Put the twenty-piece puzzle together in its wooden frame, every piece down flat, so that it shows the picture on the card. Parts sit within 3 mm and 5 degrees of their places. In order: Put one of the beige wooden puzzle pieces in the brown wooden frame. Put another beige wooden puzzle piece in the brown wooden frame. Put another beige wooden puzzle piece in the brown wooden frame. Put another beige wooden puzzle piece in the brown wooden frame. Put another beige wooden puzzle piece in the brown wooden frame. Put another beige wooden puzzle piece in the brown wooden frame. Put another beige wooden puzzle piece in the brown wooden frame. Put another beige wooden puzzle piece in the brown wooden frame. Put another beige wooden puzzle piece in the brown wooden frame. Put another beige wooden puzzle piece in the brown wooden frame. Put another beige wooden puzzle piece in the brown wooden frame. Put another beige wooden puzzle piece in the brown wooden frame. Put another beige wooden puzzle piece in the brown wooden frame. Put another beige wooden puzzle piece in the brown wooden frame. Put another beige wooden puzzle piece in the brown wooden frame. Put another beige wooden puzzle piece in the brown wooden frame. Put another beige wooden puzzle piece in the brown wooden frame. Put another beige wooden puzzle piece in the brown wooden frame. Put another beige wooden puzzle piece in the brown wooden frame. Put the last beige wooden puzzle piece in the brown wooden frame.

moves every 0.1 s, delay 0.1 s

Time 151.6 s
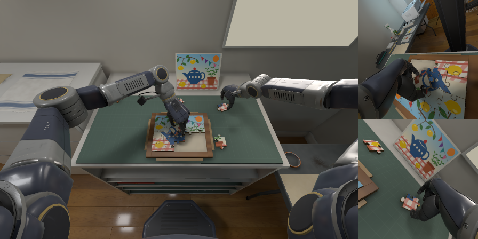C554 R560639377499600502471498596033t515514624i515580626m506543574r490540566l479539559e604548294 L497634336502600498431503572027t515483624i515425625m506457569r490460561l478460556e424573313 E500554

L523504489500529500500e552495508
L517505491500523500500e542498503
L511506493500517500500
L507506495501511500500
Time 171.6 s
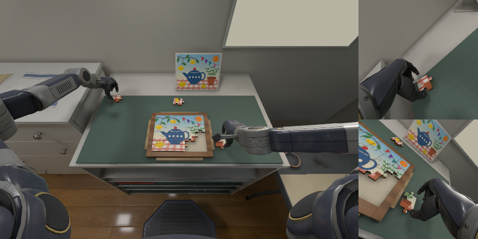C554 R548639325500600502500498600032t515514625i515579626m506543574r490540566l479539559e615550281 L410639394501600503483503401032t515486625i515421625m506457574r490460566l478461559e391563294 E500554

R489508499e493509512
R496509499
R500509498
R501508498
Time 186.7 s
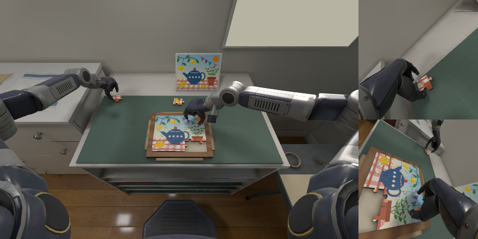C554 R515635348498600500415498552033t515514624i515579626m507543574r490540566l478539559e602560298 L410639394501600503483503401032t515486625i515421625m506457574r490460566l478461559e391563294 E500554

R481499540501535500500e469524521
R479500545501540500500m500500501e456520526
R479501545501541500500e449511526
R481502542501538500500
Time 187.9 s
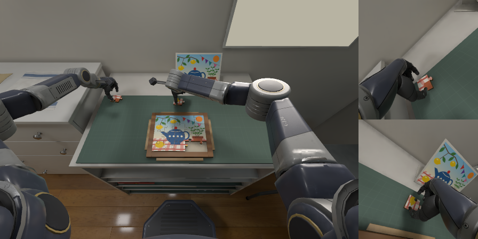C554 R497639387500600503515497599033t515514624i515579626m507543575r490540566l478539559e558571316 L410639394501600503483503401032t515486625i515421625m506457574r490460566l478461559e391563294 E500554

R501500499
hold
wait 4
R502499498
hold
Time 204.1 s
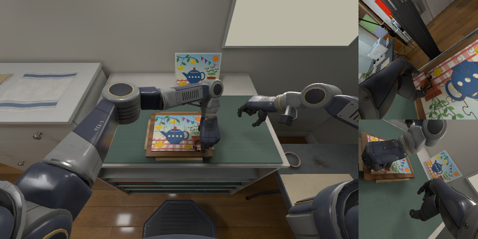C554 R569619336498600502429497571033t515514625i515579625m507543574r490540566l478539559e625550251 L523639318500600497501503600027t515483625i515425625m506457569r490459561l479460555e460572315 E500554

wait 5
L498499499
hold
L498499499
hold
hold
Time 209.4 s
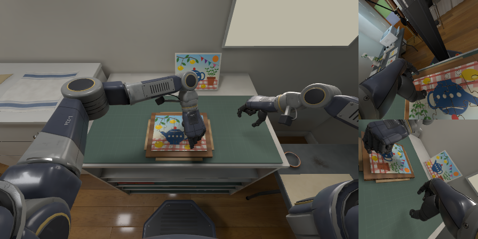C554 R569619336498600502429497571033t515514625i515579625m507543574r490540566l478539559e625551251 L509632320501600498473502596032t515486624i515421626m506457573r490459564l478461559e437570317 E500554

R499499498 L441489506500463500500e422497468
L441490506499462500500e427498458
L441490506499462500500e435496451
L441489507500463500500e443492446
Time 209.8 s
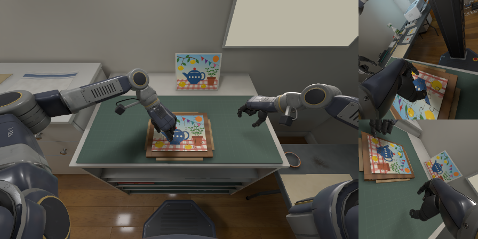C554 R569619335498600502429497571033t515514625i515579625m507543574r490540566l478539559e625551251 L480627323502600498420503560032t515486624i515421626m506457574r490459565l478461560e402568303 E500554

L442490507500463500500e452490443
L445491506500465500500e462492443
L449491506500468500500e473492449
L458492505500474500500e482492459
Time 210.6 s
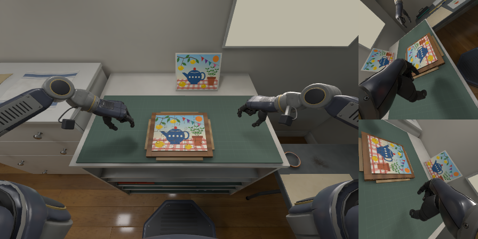C554 R569619336498600502429497571033t515514625i515579625m507543574r490540566l478539559e625551251 L442620329503600501402503480032t515486624i515421626m506457574r490459565l478461560e374562263 E500554

L495498500500497500500
L497499499500498500500
hold
hold
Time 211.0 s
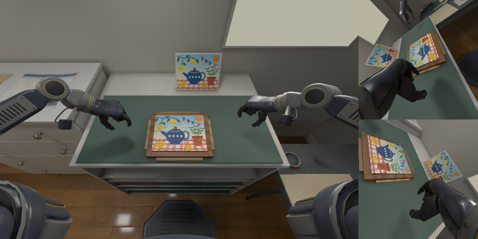C554 R569619336498600502429497571033t515514625i515579625m507543574r490540566l478539559e625551251 L440620329503600501403503474032t515486624i515421626m506457574r490459565l478461560e373562260 E500554

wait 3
L501499499
hold
hold
L500500499
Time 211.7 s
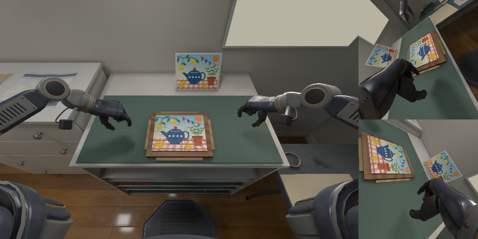C554 R569619336498600502429497571033t515514625i515579625m507543574r490540566l478539559e625551251 L440620329503600501403503474032t515486624i515421626m506457574r490459565l478461560e373562260 E500554

hold
hold
hold
hold
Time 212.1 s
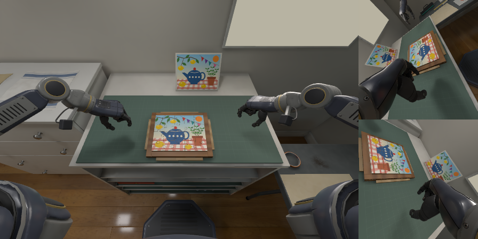C554 R569619336498600502429497571033t515514625i515579625m507543574r490540566l478539559e625551251 L440620329503600501403503474032t515486624i515421626m506457574r490459565l478461560e373562260 E500554

hold
hold
hold
hold
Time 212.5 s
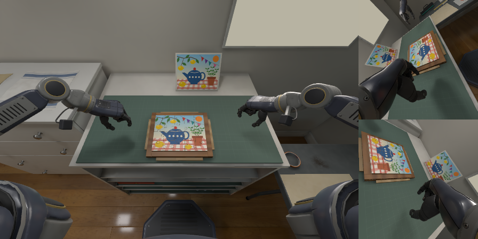C554 R569619336498600502429497571033t515514625i515579625m507543574r490540566l478539559e625551251 L440620329503600501403503474032t515486624i515421626m506457574r490459565l478461560e373562260 E500554

done
